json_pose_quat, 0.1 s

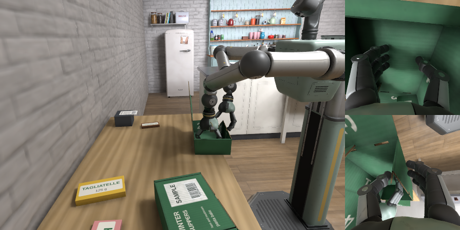R 411 -63 59, 20 38 -90, -96 27 -10, 35, tips 0 -34 145, 23 17 147, 0 19 146, -23 31 147. L 519 47 20, -1 0 -100, 100 -10 -1, 59, tips 0 39 145, 23 -37 147, 0 -37 147, -23 -38 147. Base. Camera 734 1044 541, -3 -94 -34, -100 4 -3
{"right": {"position": [0.411, -0.063, 0.059], "rotation": [0.200, -0.595, 0.773, 0.092], "gripper": 0.035, "thumb": [0.000, -0.034, 0.145], "index": [0.023, 0.017, 0.147], "middle": [0.000, 0.019, 0.146], "ring": [-0.023, 0.031, 0.147]}, "left": {"position": [0.519, 0.047, 0.020], "rotation": [0.002, -0.741, -0.672, 0.003], "gripper": 0.059, "thumb": [0.000, 0.039, 0.145], "index": [0.023, -0.037, 0.147], "middle": [0.000, -0.037, 0.147], "ring": [-0.023, -0.038, 0.147]}, "base": [0.000, 0.000, 0.000]}

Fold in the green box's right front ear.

{"right": {"position": [0.409, -0.060, 0.058], "rotation": [0.199, -0.603, 0.766, 0.095], "gripper": 0.031, "thumb": [0.000, -0.035, 0.145], "index": [0.023, 0.011, 0.147], "middle": [0.000, 0.014, 0.146]}, "left": {"position": [0.519, 0.048, 0.011], "rotation": [0.000, -0.741, -0.672, 0.001], "gripper": 0.058, "thumb": [0.000, 0.041, 0.145], "index": [0.023, -0.040, 0.147], "middle": [0.000, -0.034, 0.148], "ring": [-0.023, -0.039, 0.147]}}
